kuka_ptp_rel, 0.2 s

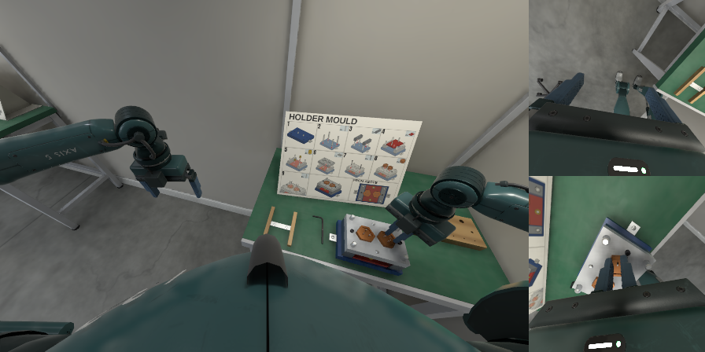R joints 19 82 -37 127 73 -81 102, 314 -349 93, 0 0 -100, -87 -50 0, 14. L joints 80 60 -85 117 -96 89 -123, 400 248 161, 0 0 -100, 0 -100 0, 110. Torso joints 428. Base. Camera 108 1 554, 67 1 -74, 1 -100 0

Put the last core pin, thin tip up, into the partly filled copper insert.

R: GRIP(14.4)
